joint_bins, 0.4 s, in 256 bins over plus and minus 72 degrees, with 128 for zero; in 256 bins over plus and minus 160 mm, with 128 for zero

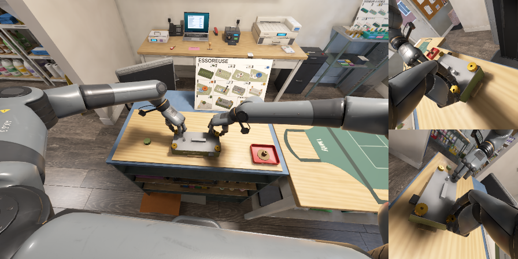R joints 79 58 -98 106 101 -27 -25, 532 -64 83, 0 -1 -100, 22 98 -1, 17, tips 16 30 124, 25 63 125, 6 63 124, -14 43 56. L joints 66 59 -79 93 122 -59 -79, 523 138 83, 0 0 -100, 34 94 0, 17, tips 16 -28 124, 25 -61 126, 6 -62 124, -13 -42 56. Torso joints 748. Base. Head 6 53. Camera 124 7 644, 60 6 -80, 10 -99 0

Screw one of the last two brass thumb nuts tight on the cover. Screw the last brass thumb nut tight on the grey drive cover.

120 133 124 139 50 131 222 5 128 128 128 128 128 128 128 128 128 128 128 128 131 116 129 114 128 104 100 5 129 130 129 128 127 128 128 126 129 128 127 128 129 128 128 128 128 128
